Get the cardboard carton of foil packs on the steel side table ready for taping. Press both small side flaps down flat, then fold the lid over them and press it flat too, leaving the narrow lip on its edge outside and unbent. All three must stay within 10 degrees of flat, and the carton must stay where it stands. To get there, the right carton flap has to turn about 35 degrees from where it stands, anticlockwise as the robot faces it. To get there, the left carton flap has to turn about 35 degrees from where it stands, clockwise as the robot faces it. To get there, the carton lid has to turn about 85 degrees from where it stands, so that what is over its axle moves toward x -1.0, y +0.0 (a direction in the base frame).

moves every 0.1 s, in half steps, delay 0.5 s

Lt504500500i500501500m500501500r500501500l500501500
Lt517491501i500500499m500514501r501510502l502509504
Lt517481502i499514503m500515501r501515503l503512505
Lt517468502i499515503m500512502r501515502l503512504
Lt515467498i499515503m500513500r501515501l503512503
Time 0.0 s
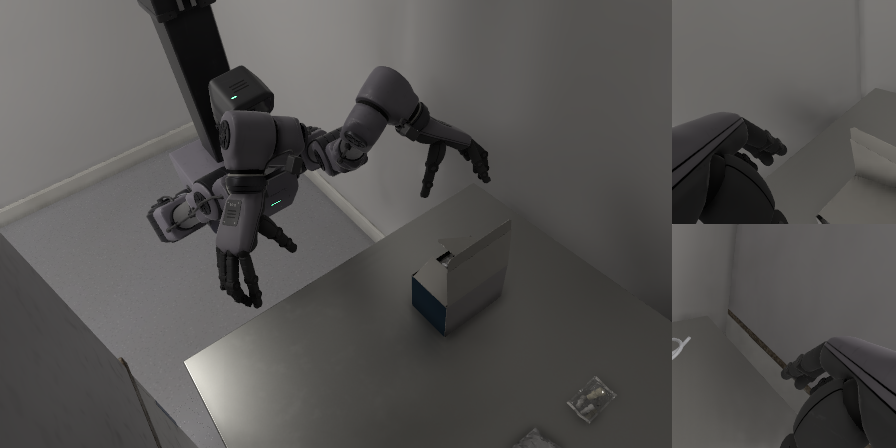C547 R452657374526596486451500413096t515488623i526605624m505606625r484606622l460602603e416673442 L534663423508596471403500474096t515512623i526395624m505394625r484394622l460398603e478679475

Lt512464491i499515501m500513499r501515500l503512502
Lt509465487i499515500m500513499r501515499l503512502
Lt505467483i499515500m500511500r501514498l503512501
Lt501470479i499515498m500510499r501514497l503512500
Lt497474477i499515497m500511498r501514496l503512499
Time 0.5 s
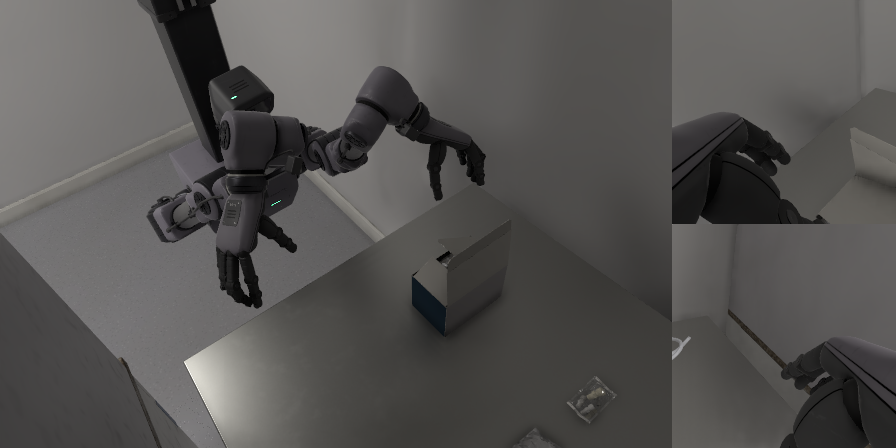C547 R452657374526596486451500413096t515488623i526605624m505606625r484606622l460602603e416673442 L534663423508596471403500474063t536487626i525409627m505409627r485410624l463412608e478679475

Lt494479478i499514496m500511498r501512497l503512498
Lt496487485i499512496m500510498r501511497l502512498
Lt499493491i499511497m500510498r501510497l502512497
Lt502497496i499509498m500510498r501509497l502509497
R500496500e500496500 L500496500t503498497m500510497
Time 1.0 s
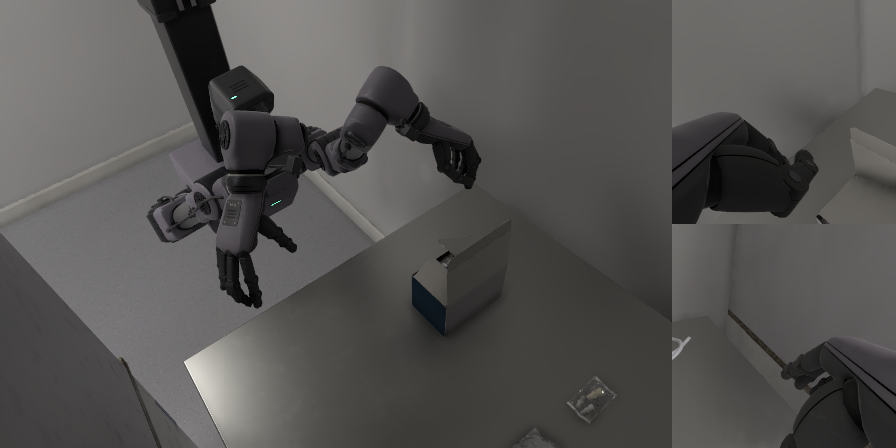C547 R452657374526596486451500413096t515488623i526605624m505606625r484606622l460602603e416673442 L534663423508596471403500474000t548434602i522433627m505429626r488434622l468432610e478679475

R500488500e500488500 L500488500t503499497m500507497e500488500
R500478500e500478500 L500478500t503499497e500478500
R500468500e501470498 L500468500t503499497e501470498
R501458498e497452505 L500458500t503499497e499456502
R501450498e482424524 L501450498t502498497e493440510
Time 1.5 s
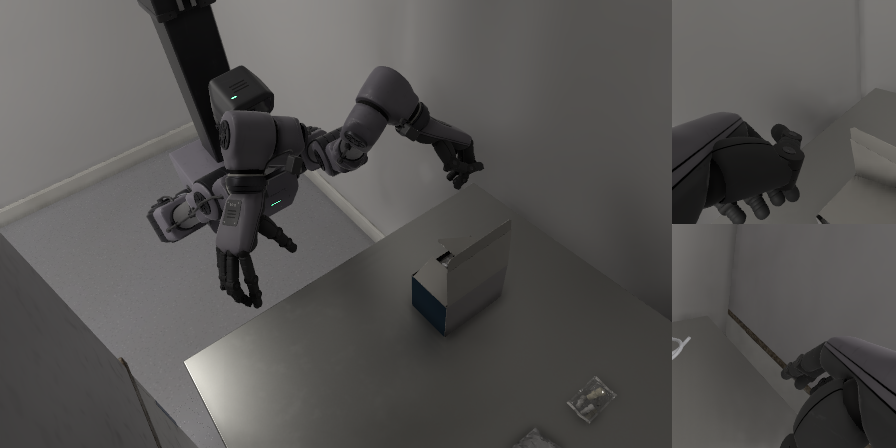C547 R452657374526596486451500413096t515488623i526605624m505606625r484606622l460602603e416673442 L534663423508596471403500474000t546416582i521451622m505446622r489451617l471450606e478679475

R500446500e477418531 L501446498t502498497e490428519
R500454500e492444512 L500454500t502498497e496446507
R501454498e499454502 L500456500t502499497e499454502
R501456498e500458500 L501458498t502499497e501460498
R500452500e498454503 L500452500t501498497e498452503
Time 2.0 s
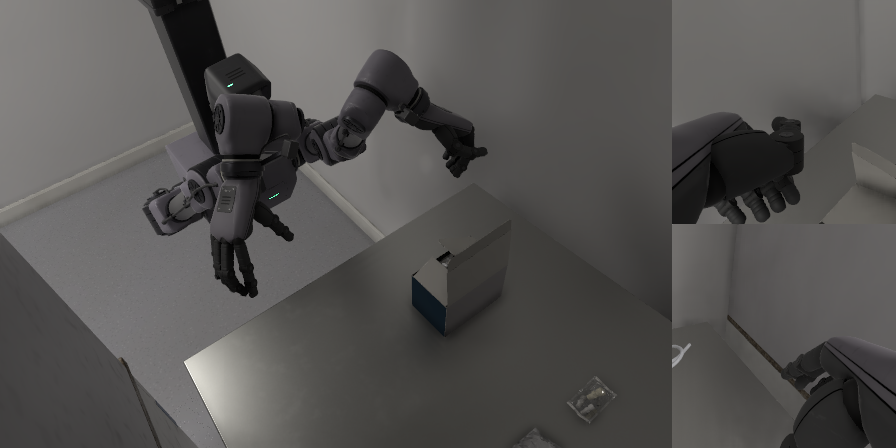C547 R452648374526596485451500413096t515488623i526605624m505606625r484606622l460602603e415665443 L534655423508596471403500474000t550414577i521453622m505451620r489453616l471451606e478672475

R502454501e499456502 L500454500t501498497e499454502
R502456501e501458498 L499456502t501498496e501458498
R501458498e501460498 L500458500e502462497
R501456498e499456502 L500456500e499456502
R500452500e498454503 L500454500e498450503
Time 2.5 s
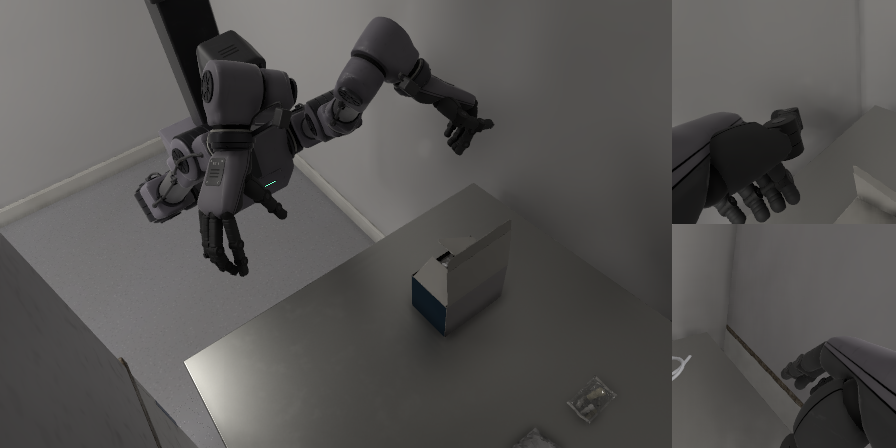C547 R452635374526596485451500413096t515488623i526605624m505606625r484606622l460602603e413648446 L534642423507596472403500474000t554412572i521453622m505451620r489453616l471451606e477656477

R500454500e500456500 L500456500e499456502
R500454500e500456500 L500456500e500456500
R501458498e501460498 L500458500e501462498
R501458498e500460500 L500458500e501460498
R500460500e507470490 L500462500e504470493
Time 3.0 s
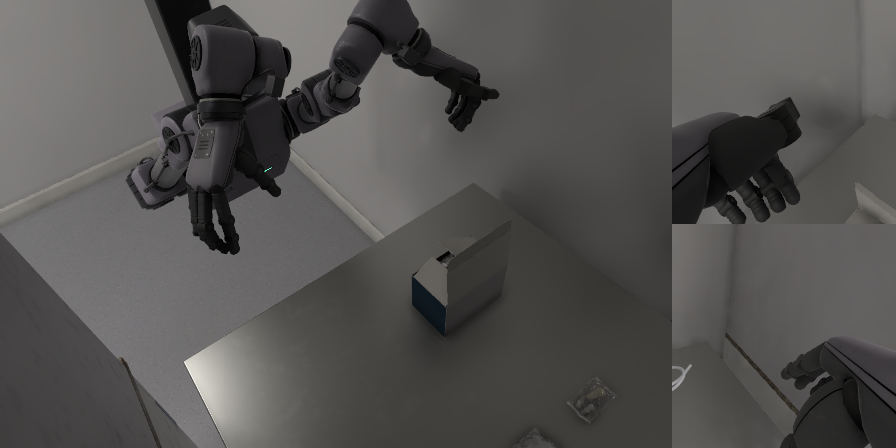C547 R452623374526595485451500413096t515488623i526605624m505606625r484606622l460602603e413635446 L534629423508596471403500474000t555409568i521453622m505451620r489453616l471451606e477643477

R500468500e523502469 L500470500e509488482
R501480498e520508473 L500480500e507494486
hold
R499500502 L500500500
hold
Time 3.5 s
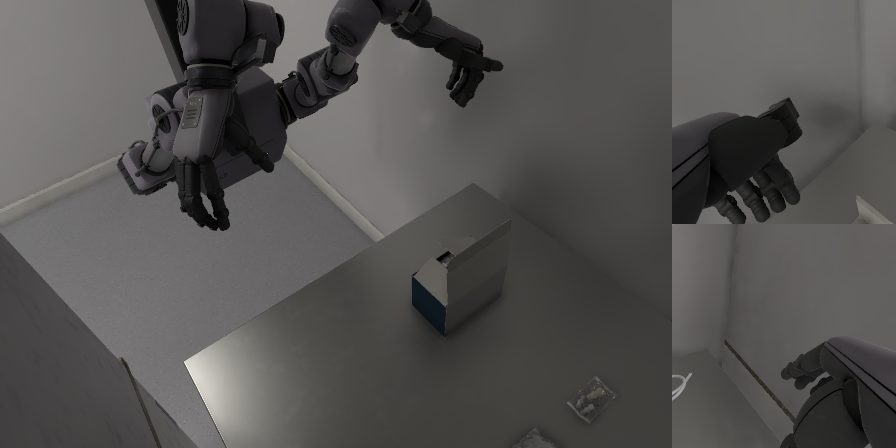C547 R452611374526596485451500413096t515488623i526605624m505606625r484606622l460602603e413623446 L534617423507596472403500474000t555409568i521453622m505451620r489453616l471451606e477631477

hold
R500498500
L501500498500502500500
L506518487498516503500
L511540472498532506500
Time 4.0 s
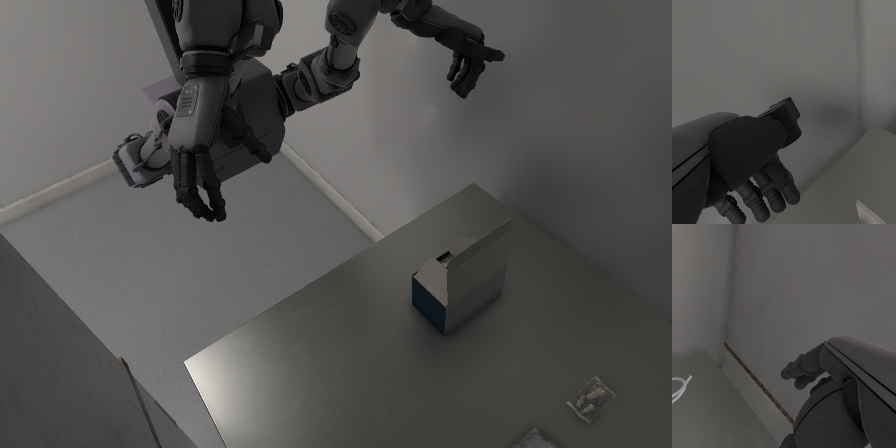C547 R452607374526596486451500413096t515488623i526605624m505606625r484606622l460602603e416623442 L534614423508596472403500474000t555409568i521453622m505451620r489453616l471451606e478630474

L516556460497546505500
L517562456495554504500
L516568458493558500500
L512566463491558496500
L508566469488558492500
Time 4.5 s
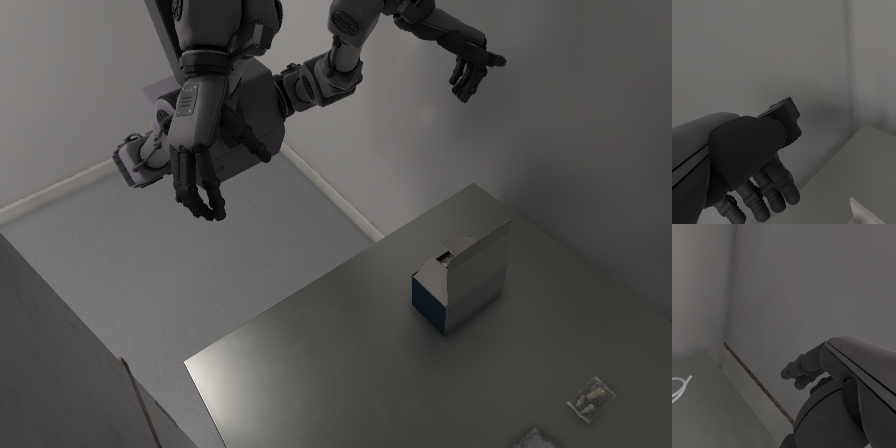C547 R452607374526596486451500413096t515488623i526605624m505606625r484606622l460602603e416623442 L535616421503595470402498482000t555409568i521453621m505451620r489453616l471451606e479631474

L505564474486556488500
L500562481487554484500
L497560486485554478500
L491556492485550476500
L488556500484548473500
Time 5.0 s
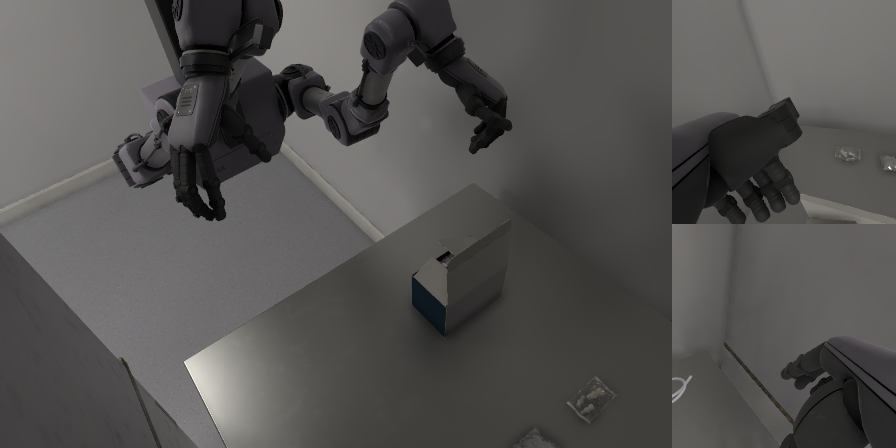C547 R452607374526596486451500413096t515488623i526605624m505606625r484606622l460602603e416623442 L538634410487594467406499534000t555409568i521453621m505451620r489453616l471451606e489653468

L483552503484548470500
L478550507482546469500
L473550511481544466500
L468548515483542465500
L469540518485536468500
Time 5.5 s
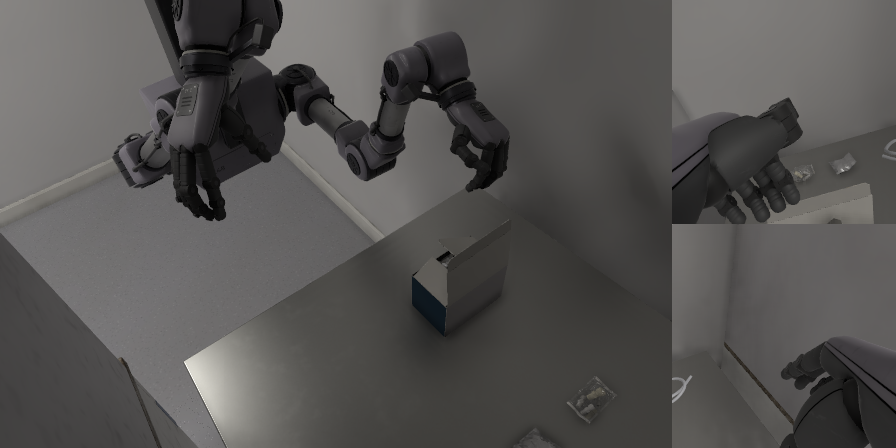C547 R452607374526596486451500413096t515488623i526605624m505606625r484606622l460602603e416623442 L537650405488592462436522574000t555409568i521453621m505451620r489453616l471451606e497679468

L472532517486530474500
L482518510491518485500
L493506503498506496500
hold
hold
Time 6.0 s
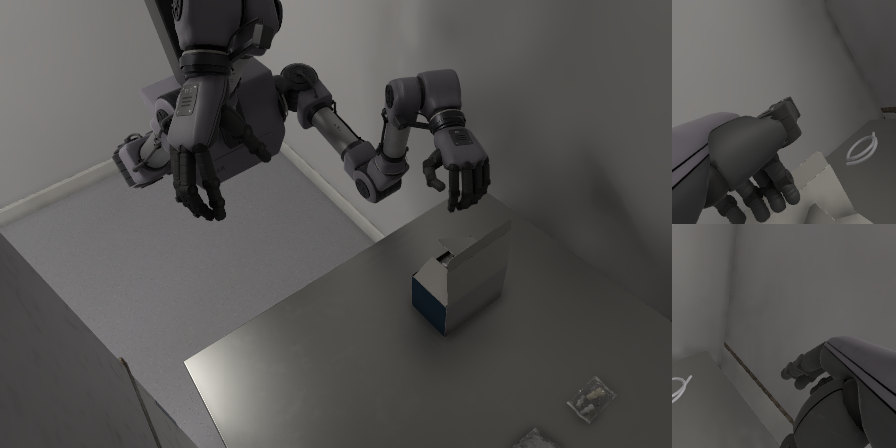C547 R452607374526596486451500413096t515488623i526605624m505606625r484606622l460602603e416623442 L530664408499587450483549585000t555409568i521453621m505451620r489453616l471451606e499704475

hold
hold
L509530489498500499500
L516560479496500499500
L513574477
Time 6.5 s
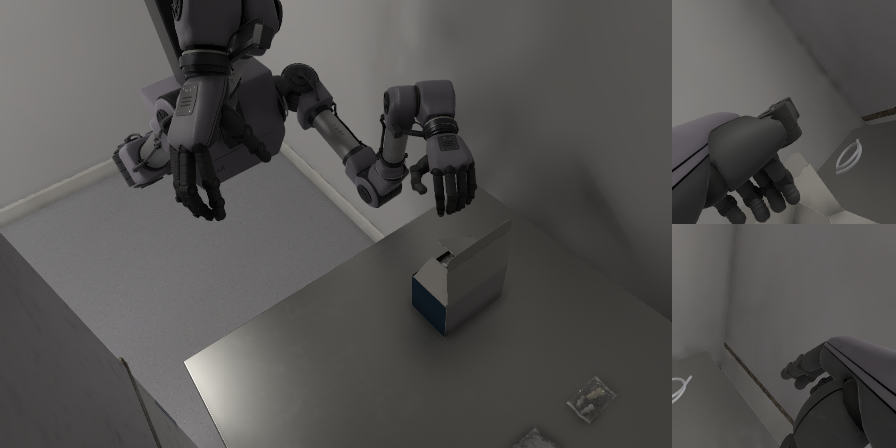C547 R452607374526596486451500413096t515488623i526605624m505606625r484606622l460602603e416623442 L527667410502584445498555584000t555409568i521453621m505451620r489453616l471451606e500712479

L506570480496500499500
L498566482
L488560485
L478550483
L471542479
L465532477
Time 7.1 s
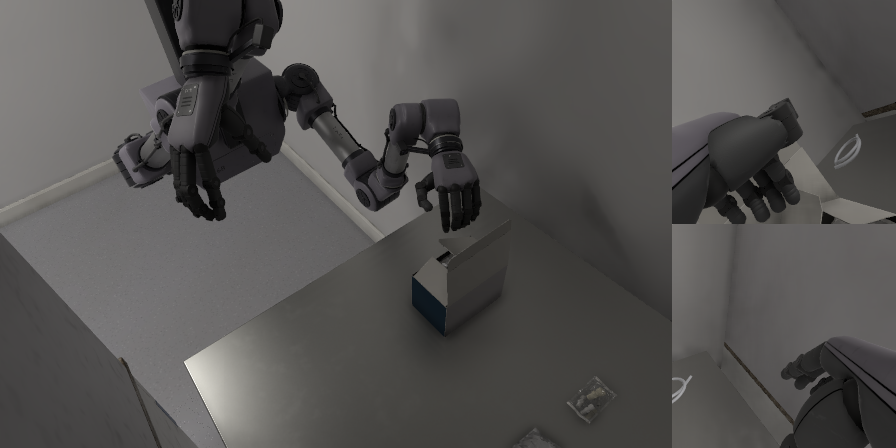C547 R452607374526596486451500413096t515488623i526605624m505606625r484606622l460602603e416623442 L530677406502583444498556583000t555409568i521453621m505451620r489453616l471451606e498719482

L465522477i500499499
L477520485
L488520492
L497512498m500501501
Li500500501
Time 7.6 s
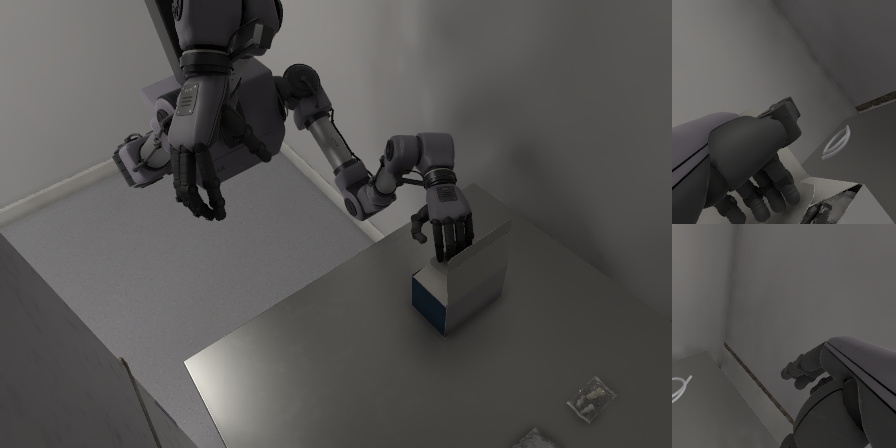C547 R452607375526596486451500413096t515488623i526605624m505606625r484606622l460602603e416623442 L526692401502582443498557582000t555409568i520453621m505451620r489453616l471451606e489729484

L500504500
Lm500501501
L502498501
L508462505503500502500m500500501
L517418514m500499501
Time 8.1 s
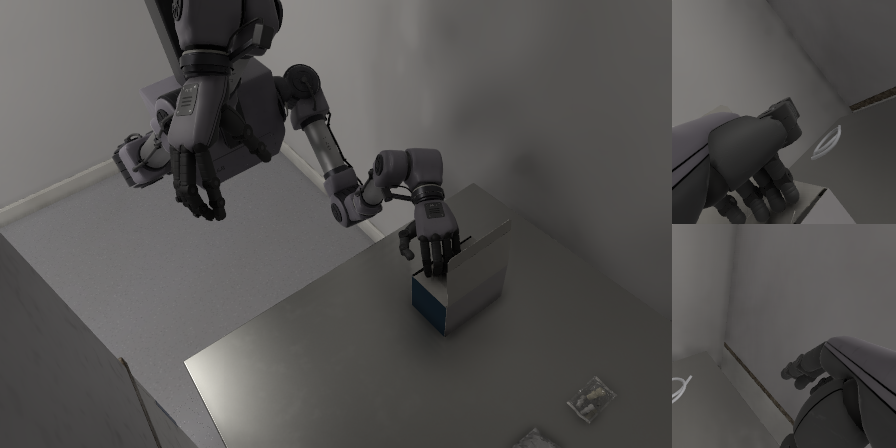C547 R452607374526596486451500413096t515488623i526605624m505606625r484606622l460602603e416623442 L520697398502582442498558582000t555409568i521452620m505452620r489453616l471451606e481731482

L523394515503500502500m500499500
L523392515505500503500m500499499
L524398511505500503500m500500499
L528402504504500505500
L543426478507500507500
L558452452512500508500
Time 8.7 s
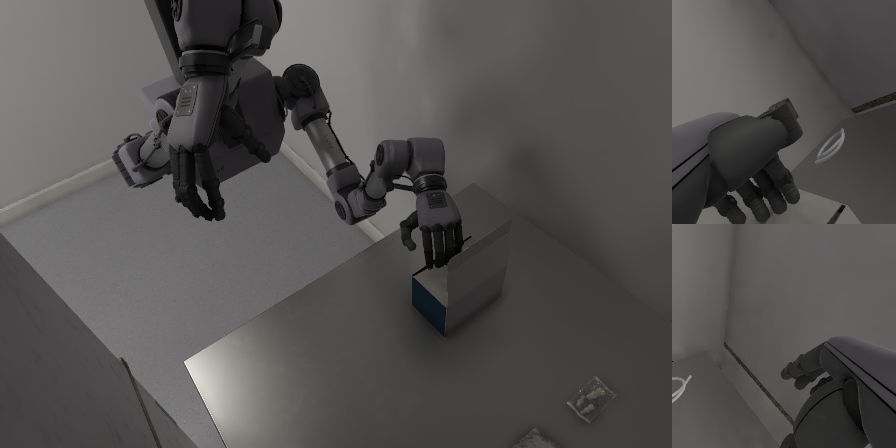C547 R452607375526596486451500413096t515488623i526605624m505606625r484606622l460602603e416623442 L522689399501583444497556582000t555409568i521452621m505452621r489453616l471451606e486726479

L563476434513500509500
L561498430513498509500
L545530446508498505500
L528556468504500501500
L513572484
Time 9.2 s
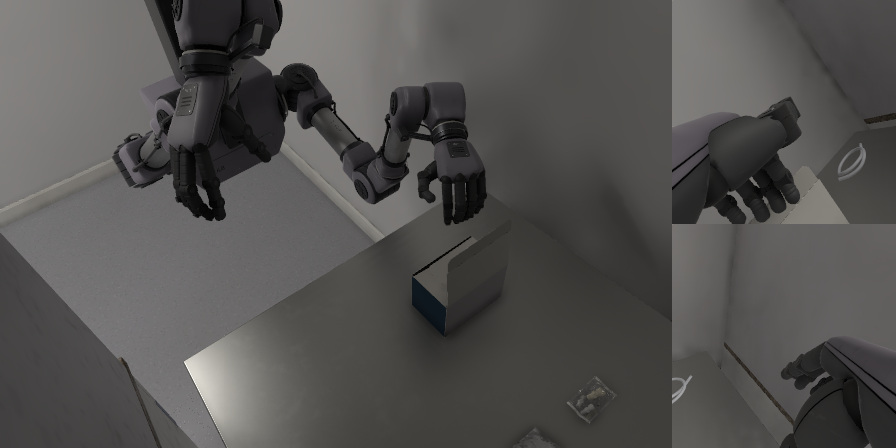C547 R452607375526596485451500413096t515488623i526605624m505606625r484606622l460602603e416623442 L530663400497586448495551586000t555409568i521452621m505452620r489453616l471451606e500701474

L500570500
L486560517
L474542536498498499500
L467534550492500495500
L463536557483500489500i500501500
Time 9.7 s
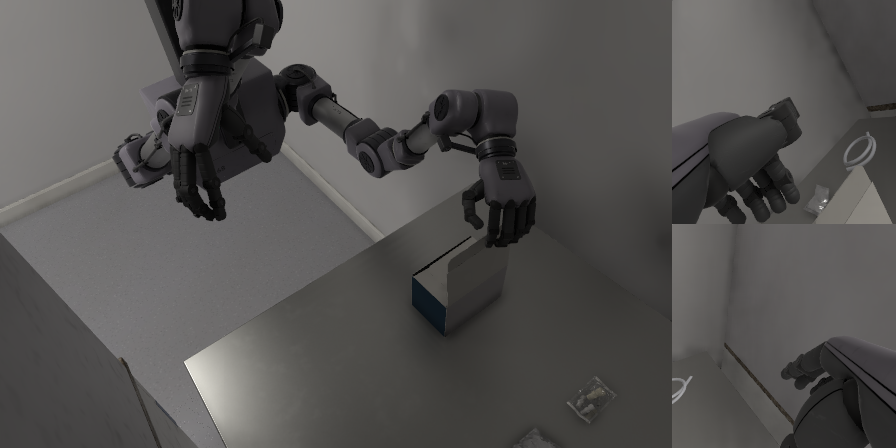C547 R453607374526596485451500413096t515488623i526605624m505606625r484606622l460602603e416623442 L544665385491590458492541591000t555409568i521452621m505452620r489453616l471451606e503682472

L463544557478500486500
L464554551480502487500i500502499
L474556536487502494500
L485556523i500502498
L491544513500500500500
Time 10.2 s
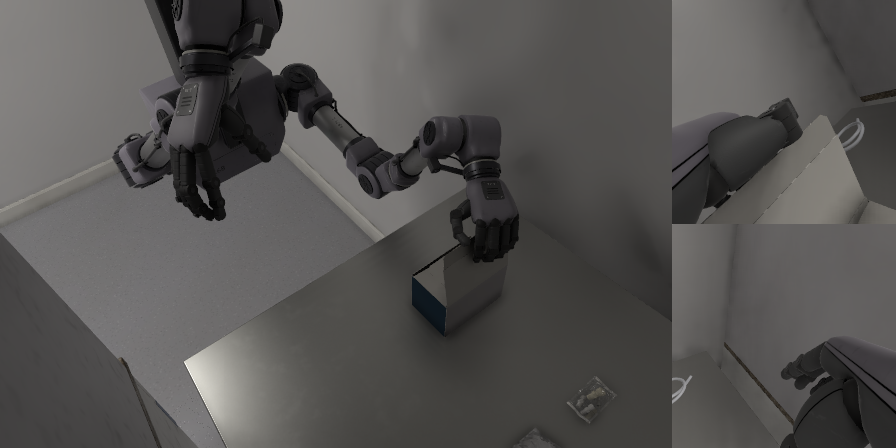C547 R452607374526596486451500413096t515488623i526605624m505606625r484606622l460602603e416623442 L539679392494589455493545589000t555409568i521452622m505452620r489453616l471451606e501703476

L496534507i500500499
L499520502i500499501
Li500498502
Li500499502
hold
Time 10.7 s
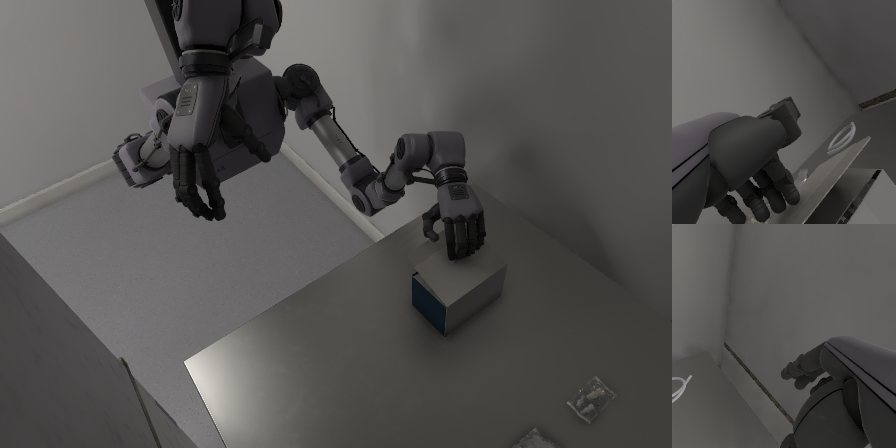C547 R452607375526596486451500413096t515488623i526605624m505606625r484606622l460602603e416623442 L532693403502582442497558582000t555409568i520453621m505452620r489453616l471451606e495728487

L499502497t506504505i502482505m500484505r499483505l497484503
L498474499t512517519i502473505m500485504
L498438503t505534535i502475502m500483503r498482504l496482502
L496416509t482549544i501486500m500485501r499486501l498489501
L491414518t454554537i501492500m500485501r499486500l497488500
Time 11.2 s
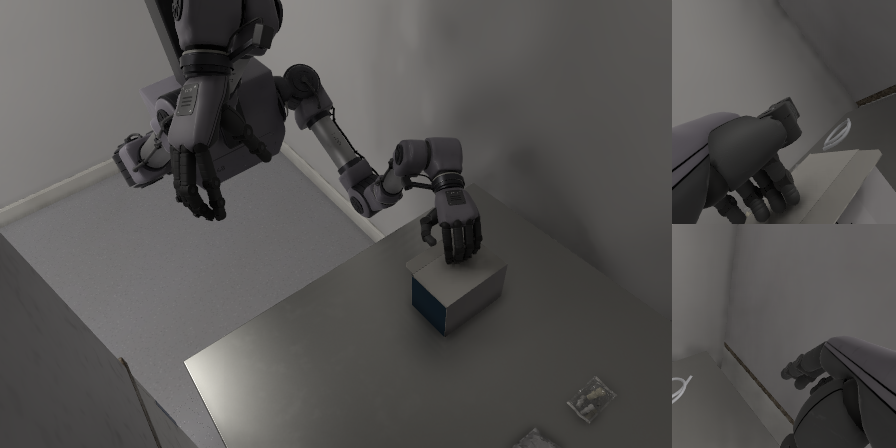C547 R452607374526596486451500413096t515488623i526605624m505606625r484606622l460602603e416623442 L531696404502582442497558582000t555409568i520454621m505452620r489453616l471451606e494731489

L480414530503500499500t456543521i501493500m500487500r499488500l498490500
L475418538507500500500t472531507i501491500m500489500r499488500l498488500
L471420543507500500500t488520501i501490500m500489500r499489500l498488500
L473422545504500501500t496515500i501489500m500489500r499489500l498489499
L484452528t498513500i501490500m500489500r499489500l498492498
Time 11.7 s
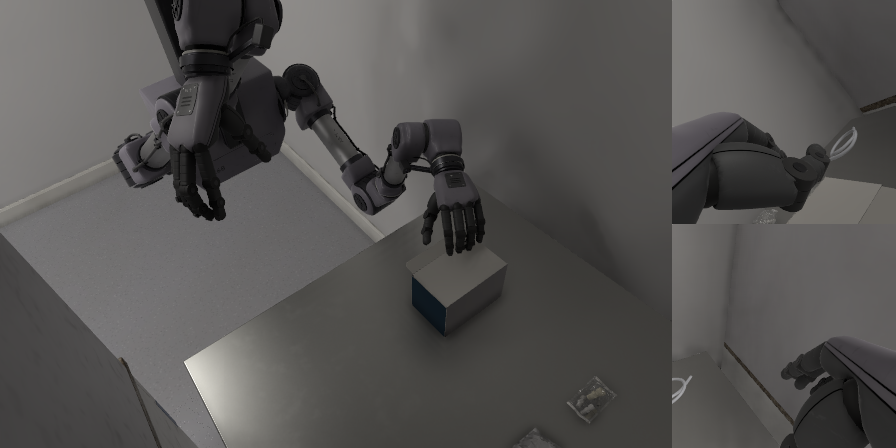C547 R452607374526596485451500413096t515488623i526605624m505606625r484606622l460602603e416623442 L530683405502582443497557582011t554452611i523424625m505428625r487428622l467429609e496725485

L495486508t499512500i501490500m500489500r499489500l498492497
L499500502502502501500t500511499i501493501m500489500r499489500l498492497
L500500500t500509498i501493500m500490500r499490500l498492496
Li501494499
hold
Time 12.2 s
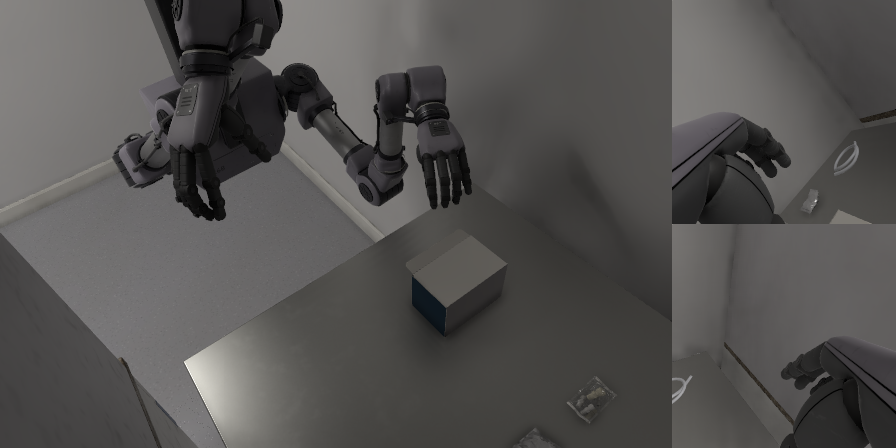C547 R452607374526596485451500413096t515488623i526605624m505606625r484606622l460602603e416623442 L524662416502584446497554584072t515496625i525409625m505409625r485409622l463409609e501710479

hold
hold
hold
hold
hold
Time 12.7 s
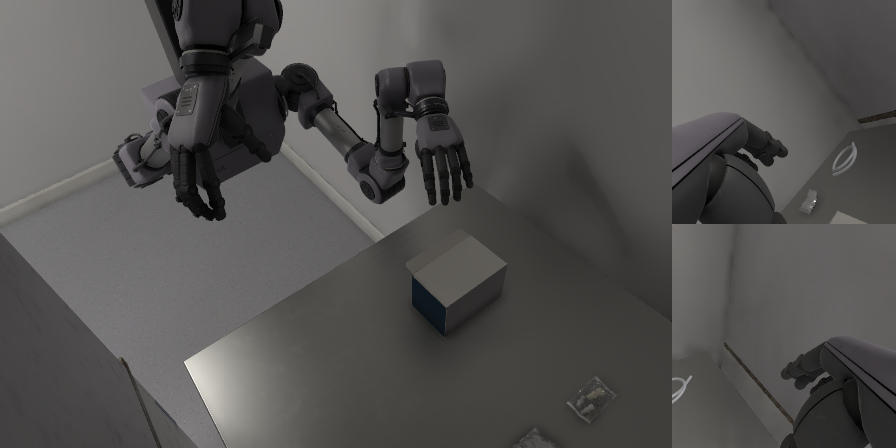C547 R452607374526596486451500413096t515488623i526605624m505606625r484606622l460602603e416623442 L523661417501585447497553585096t515511623i526397625m505394625r484394622l460398603e502709479

hold
hold
hold
hold
hold
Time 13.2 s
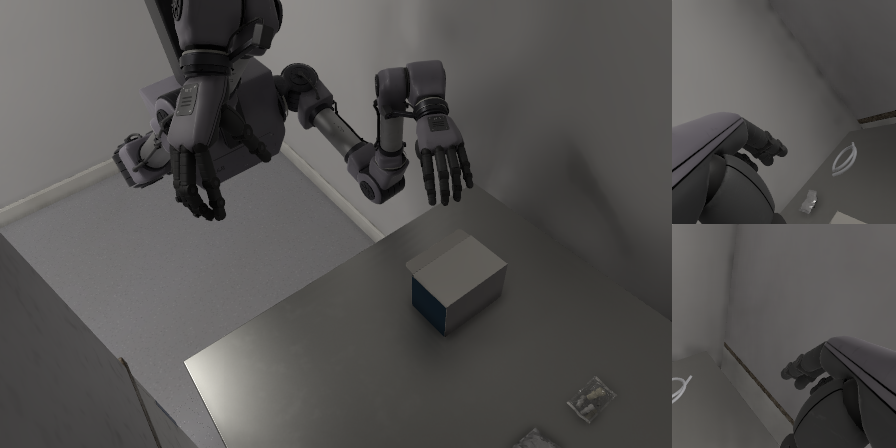C547 R452607374526596486451500413096t515488623i526605624m505606625r484606622l460602603e416623442 L523661417501585447498553585096t515512623i526396625m505394625r484394622l460398603e502709479

hold
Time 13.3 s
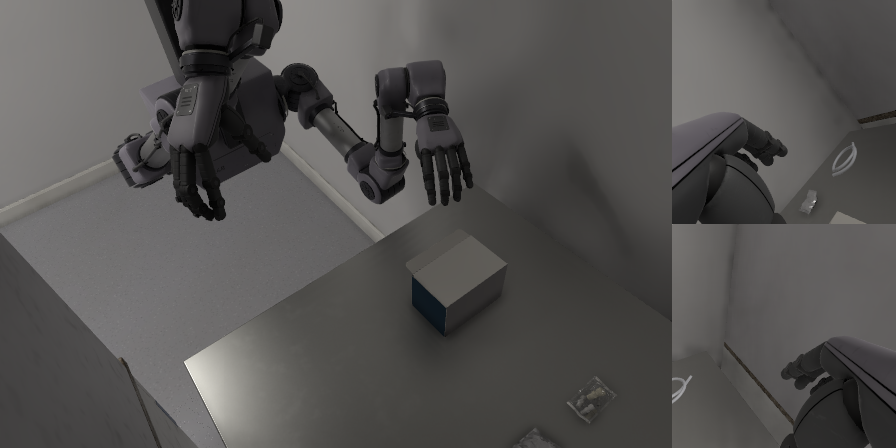C547 R452607374526596486451500413096t515488623i526605624m505606625r484606622l460602603e416623442 L523661417501585447498553585096t515512623i526396625m505394625r484394622l460398603e502709479

hold
hold
hold
hold
hold
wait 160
done
